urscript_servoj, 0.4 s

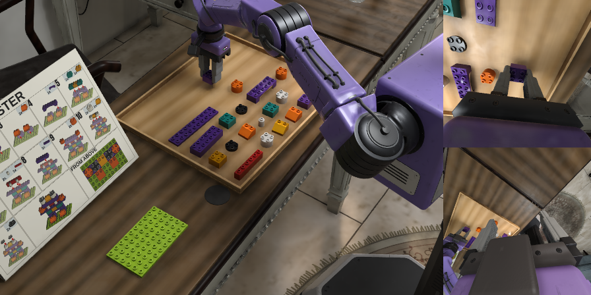R joints 135 30 46 60 91 118 -172, 595 -303 301, 0 0 -100, -52 -85 0, 94. L joints 113 -12 7 49 18 -75 -46, 646 107 47, 0 1 -100, 99 14 0, 30. Torso joints 641. Camera -311 977 1069, 51 -49 -71, -69 -73 0
servoj([2.3480, 0.5285, 0.8010, 1.0398, 1.5820, 2.0569, -2.9999]) # right
rq_move(0) # right
servoj([1.9791, -0.2034, 0.1290, 0.8527, 0.3196, -1.3166, -0.8008]) # left
rq_move(173) # left
set_torso([0.641])

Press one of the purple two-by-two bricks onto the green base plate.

servoj([2.3473, 0.5279, 0.8010, 1.0385, 1.5821, 2.0569, -3.0005]) # right
servoj([2.2900, -0.0201, 0.0840, 1.3860, 0.2229, -1.0612, -1.0249]) # left
rq_move(253) # left
